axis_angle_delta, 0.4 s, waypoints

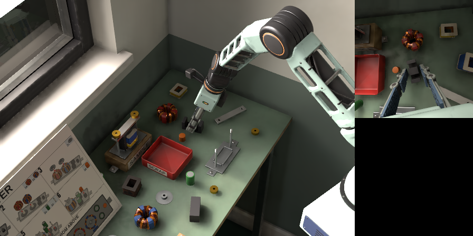R 611 95 795, 28 18 -94, 55 -84 0, 40. Camera -369 867 2120, 56 -40 -72, -61 -80 -3

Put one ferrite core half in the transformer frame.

position: 0.0 0.0 0.0; gripper: 1.7
